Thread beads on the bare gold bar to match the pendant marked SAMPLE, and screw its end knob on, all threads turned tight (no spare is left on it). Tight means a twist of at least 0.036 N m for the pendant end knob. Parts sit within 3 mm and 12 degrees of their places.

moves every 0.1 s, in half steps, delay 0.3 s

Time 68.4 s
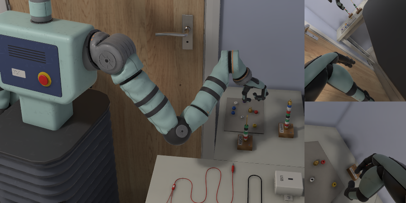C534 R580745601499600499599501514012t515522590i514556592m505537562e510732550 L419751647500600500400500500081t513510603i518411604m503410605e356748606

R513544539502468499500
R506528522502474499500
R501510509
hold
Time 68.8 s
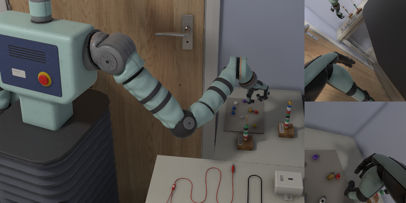C534 R586758617499600499591501541012t515522590i514556592m505537562e516729556 L419751647500600500400500500081t513510603i518411604m503410605e356748606

hold
hold
R497520499
R496540498
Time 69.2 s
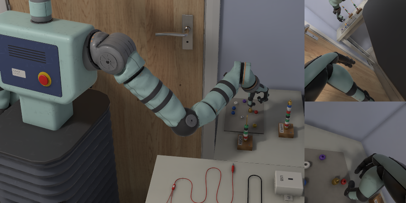C534 R587761619500600500588500548012t515522590i514556592m505537562e516729556 L419751647500600500400500500081t513510603i518411604m503410605e356748606

R497538499
R497528499
R497516499
R497508499
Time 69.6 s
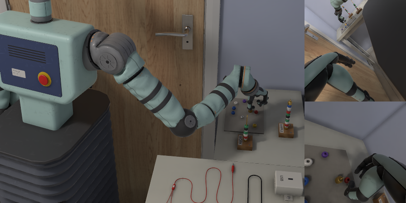C534 R587767619500600500588500548012t515522590i514556592m505537562e514731556 L419751647500600500400500500081t513510603i518411604m503410605e356748606

hold
hold
Rt500503500i500498500
Rt500505500i501495500
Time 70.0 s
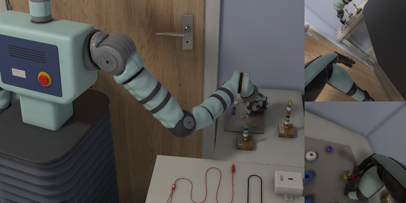C534 R587771619500600500588500548012t515522590i514556591m505537562e514731557 L419751647500600500400500500081t513510603i518411604m503410605e356748606

hold
Ri500496501
Rt500502500i500496501
Rt500497500i499500500
Rt500500499i500498499m500500499
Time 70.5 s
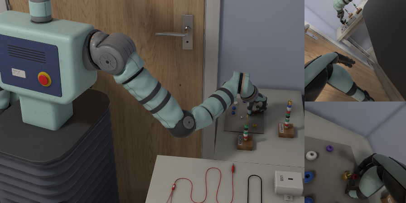C534 R587771619500600500588500548006t515526591i515552591m505537562e514731557 L419751647500600500400500500081t513510603i518411604m503410605e356748606

Rm500500497
Rt500503499i500497499
Rm500500497
Ri500497499m500500497
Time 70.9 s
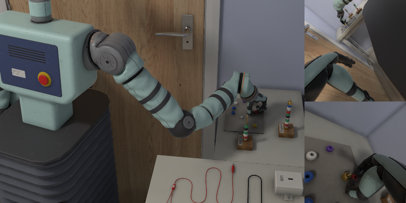C534 R587771619500600500588500548005t515526590i515551591m505537561e514731557 L419751647500600500400500500081t513510603i518411604m503410605e356748606

hold
Rt500503499m500500498
R499494498
R499484498
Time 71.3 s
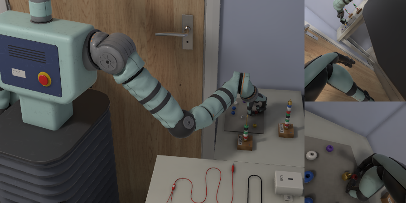C534 R587771619500600500588500548004t514526590i515549591m505537557e514731557 L419751647500600500400500500081t513510603i518411604m503410605e356748606

R496468498
R493450492
R492436486
R488426472
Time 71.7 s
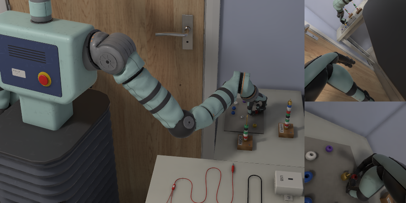C534 R587769619500600500588500548004t514527590i515549591m505537556e514731556 L419751647500600500400500500081t513510603i518411604m503410605e356748606

R484420461
R480422449
R476428440
R472440433
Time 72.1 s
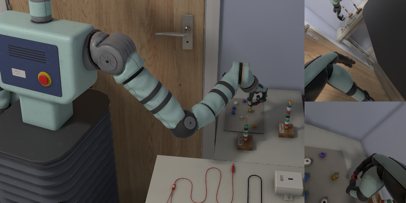C534 R585755615500600500588500548004t514527590i515549591m505537556e515728550 L419751647500600500400500500081t513510603i518411604m503410605e356748606

R470450425
R470460420
R468470417e462490439
R468482417e453496444
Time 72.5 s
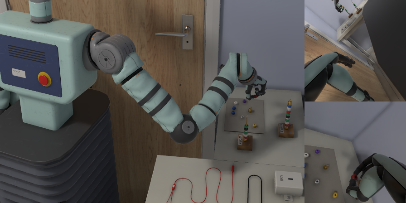C534 R580741601501600500588499548004t514527590i515549591m505537556e513724537 L419751647500600500400500500081t513510603i518411604m503410605e356748606

R469492423e452496449
R476498440e459498462
R482500457e471500475
R490500478
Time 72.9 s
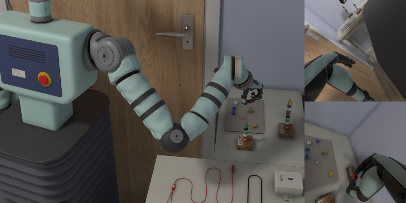C534 R574736585501600500588499548004t514527590i515549591m505537556e506722527 L419751647500600500400500500081t513510603i518411604m503410605e356748606

hold
hold
hold
R498510501
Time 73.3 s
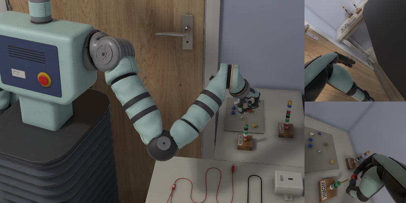C534 R570736575500600500588500548004t514527590i515549591m505537556e499722521 L419751647500600500400500499081t513510603i518411604m503410605e356749606

R499522503
R499520503
R498514501t502503499
R497514499
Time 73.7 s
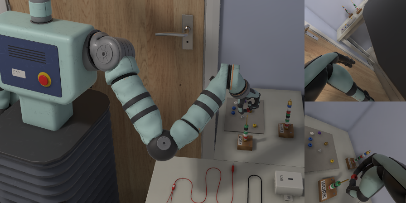C534 R570738576500600500588500548004t514527590i515549591m505537556e498724521 L419751647500600500400500500081t513510603i518411604m503410605e356749606

R497516499
R498510501
hold
hold
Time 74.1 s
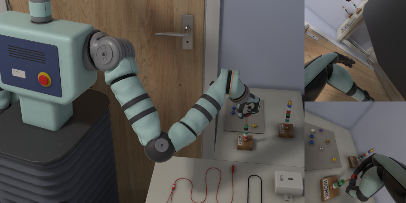C534 R570743576500600500588500548004t515527590i515549591m505537556e496726522 L419751647500600500400500500081t513510603i518411604m503410605e356749606

hold
Rt500501500i500499500
Rt499500500i500499500
Rt500499500i500501500
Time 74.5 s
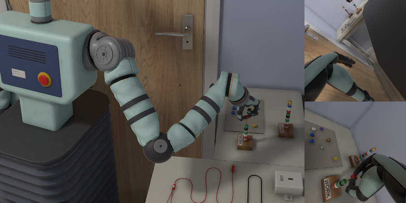C534 R570744576500600500588500548004t515527590i515549591m505537556e496726523 L419751647500600500400500500081t513510603i518411604m503410605e356749606

Rt500498500i500502500
Rt501498500i500503500
Rt500497500
Rt500499500i500503500m500500502
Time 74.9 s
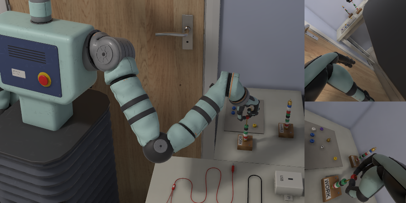C534 R570744576500600500588500548006t515525590i515551591m505537556e496726523 L419751647500600500400500500081t513510603i518411604m503410605e356749606

Ri499503500m500500504
R497484499t499500500m500500505
R497464499
R500462516m500500502
